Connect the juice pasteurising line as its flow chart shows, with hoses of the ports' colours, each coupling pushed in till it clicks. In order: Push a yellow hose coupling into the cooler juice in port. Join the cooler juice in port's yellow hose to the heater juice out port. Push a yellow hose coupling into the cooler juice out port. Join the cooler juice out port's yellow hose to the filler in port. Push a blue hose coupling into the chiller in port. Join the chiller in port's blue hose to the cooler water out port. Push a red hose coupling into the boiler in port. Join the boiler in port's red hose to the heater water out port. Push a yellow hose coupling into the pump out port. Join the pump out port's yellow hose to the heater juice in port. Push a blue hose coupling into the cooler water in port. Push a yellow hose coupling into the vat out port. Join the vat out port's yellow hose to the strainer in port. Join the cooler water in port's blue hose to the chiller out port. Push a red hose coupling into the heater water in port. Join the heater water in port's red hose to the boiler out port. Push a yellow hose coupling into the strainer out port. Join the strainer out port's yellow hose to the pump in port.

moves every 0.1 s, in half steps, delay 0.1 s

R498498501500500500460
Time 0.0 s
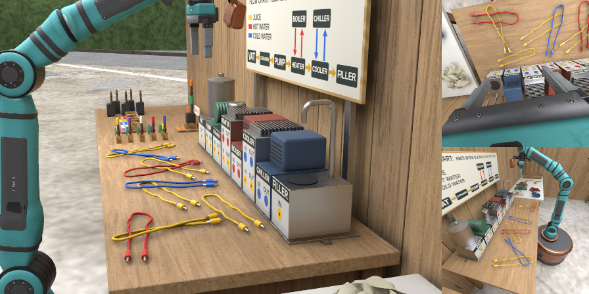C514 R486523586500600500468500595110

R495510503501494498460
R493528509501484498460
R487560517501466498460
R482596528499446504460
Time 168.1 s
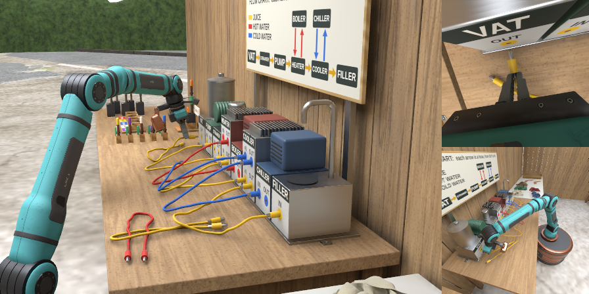C514 R461623777525597507528500404008

hold
R506496500
R512496501502502499500
R520496502
R520496503
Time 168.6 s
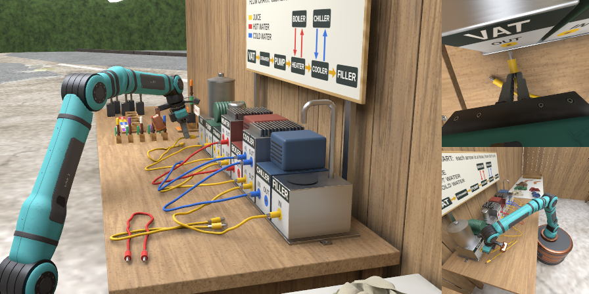C514 R462623777525597507528500404008

R520496503
R516498502
hold
R504496499
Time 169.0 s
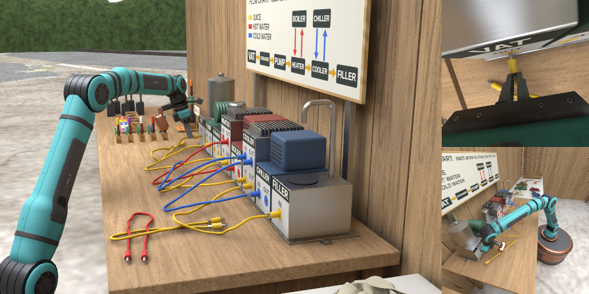C514 R466623778526596508527500404008

hold
hold
R510496501501500498500
R518496503
R524496505501500496500
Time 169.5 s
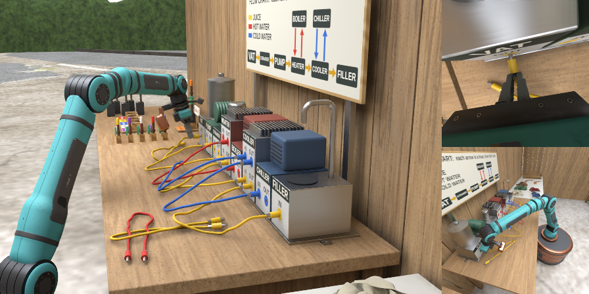C514 R466623778525596507527500404008

R526496505
R528496506502498494500
R529498506
R526498505504498493500
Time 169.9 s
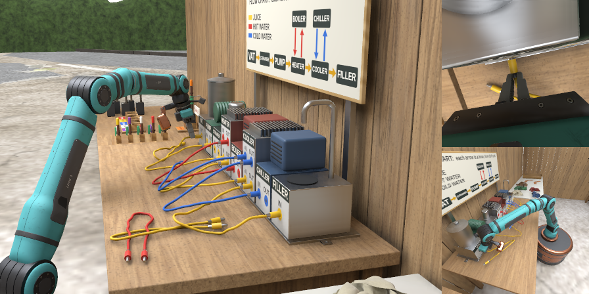C514 R468623778525597506527500404008

hold
R514498502
R506498500504498495500
R499498498503498497500
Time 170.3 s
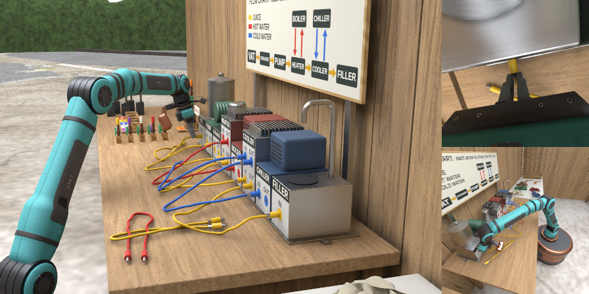C514 R468623778525597507527500404008

R493498496
hold
hold
hold
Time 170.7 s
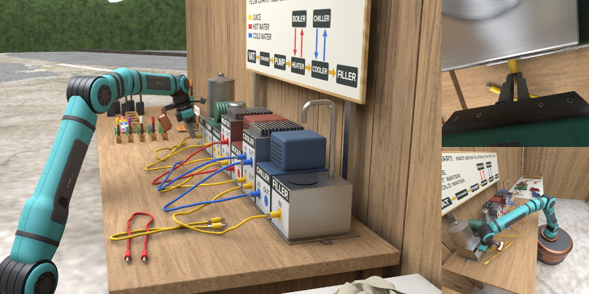C514 R468623778526596508528501404008

R499496498 B500500500
hold
hold
hold
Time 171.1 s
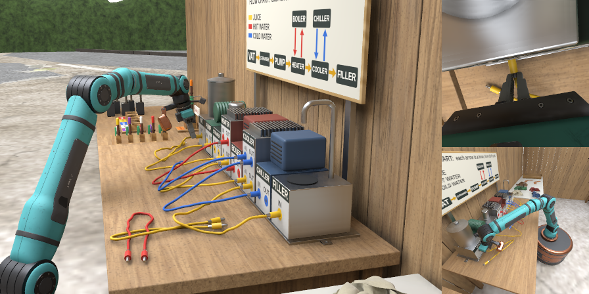C514 R468623778526596508528500404008

R499496498500500500517
hold
hold
hold
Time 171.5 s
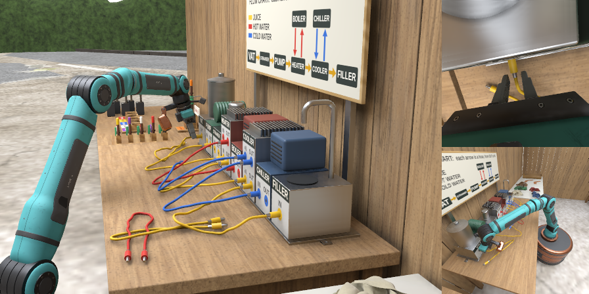C514 R468623778526596508528500404025

R499494498
R495488496
R491480495
R485464496500498500500
R478448496500492500500
R465450500501472498500
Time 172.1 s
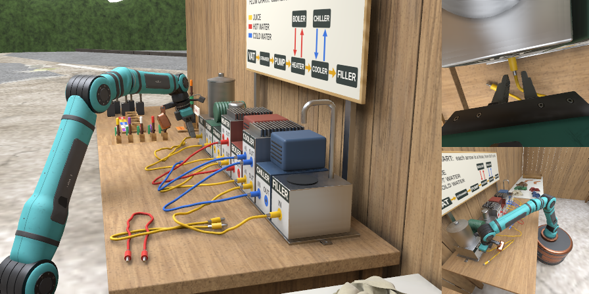C514 R467619778526596508528500404025

R446462506501448498500
R430494514501422496500
R420524517501406496500
R429540517503414497500
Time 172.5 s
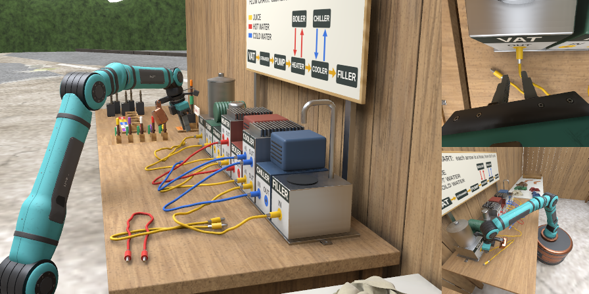C514 R460615779524596514550500413025

R445544512503432497500
R467530507502458499500
hold
R492504500
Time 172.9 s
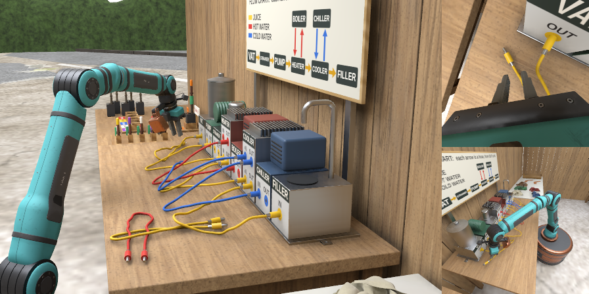C514 R450621782518595524581499441025

hold
hold
hold
R507514506500500500493
